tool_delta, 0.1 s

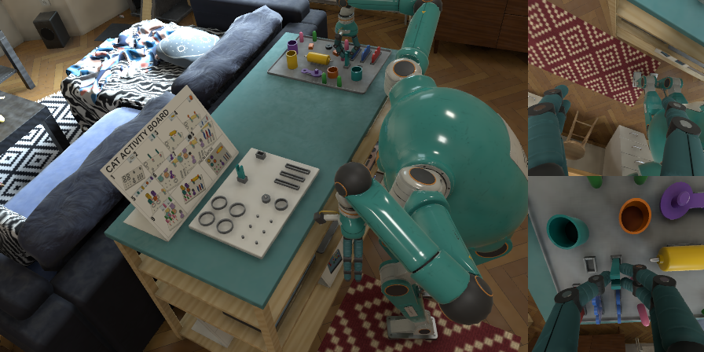R 186 1057 1639, 0 100 0, -86 0 51, 9, tips 0 -13 146, 12 13 147, -12 13 147. L 76 916 614, 0 100 0, 14 0 99, 126, tips 0 75 145, 12 -74 147, -12 -74 147. Base. Camera 1923, -11 72 69, 99 14 0

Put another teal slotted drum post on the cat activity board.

R500500500500500500491t500503498i500498500m500498500 L500500500 B500500500
